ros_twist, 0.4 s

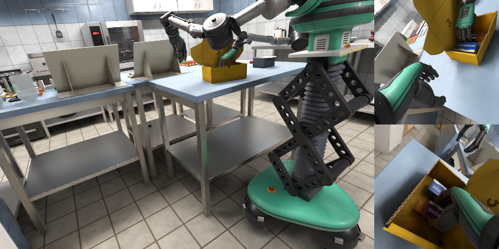R 481 69 900, 1 -1 -100, 31 95 -1, 37, tips 15 18 124, 21 70 125, 4 71 125, -13 70 122, -28 67 109. L 541 366 1014, 0 0 -100, -62 78 -1, 56, tips 15 -11 125, 21 -82 125, 4 -82 125, -13 -83 122, -28 -85 109. Base. Camera -406 992 1117, 77 -50 -40, -58 -81 -9

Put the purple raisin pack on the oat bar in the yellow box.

right_twist: {linear: {x: -0.001, y: -0.001, z: -0.015}, angular: {x: 0.00, y: 0.00, z: 0.01}}
right_gripper: {position: 0.023}
right_thumb: {thumb_x: 0.002, thumb_y: -0.005, thumb_z: 0.001}
right_index: {index_x: 0.000, index_y: 0.003, index_z: 0.002}
right_middle: {middle_x: 0.000, middle_y: 0.000, middle_z: 0.000}
right_ring: {ring_x: 0.000, ring_y: 0.000, ring_z: 0.000}
right_little: {little_x: 0.000, little_y: 0.000, little_z: 0.000}
left_twist: {linear: {x: 0.000, y: 0.000, z: 0.000}, angular: {x: 0.00, y: 0.00, z: 0.00}}
left_gripper: {position: 0.056}
left_thumb: {thumb_x: 0.000, thumb_y: 0.000, thumb_z: 0.000}
left_index: {index_x: 0.000, index_y: 0.000, index_z: 0.000}
left_middle: {middle_x: 0.000, middle_y: 0.000, middle_z: 0.000}
left_ring: {ring_x: 0.000, ring_y: 0.000, ring_z: 0.000}
left_little: {little_x: 0.000, little_y: 0.000, little_z: 0.000}
cmd_vel: {linear: {x: 0.000, y: 0.000}, angular: {z: 0.000}}
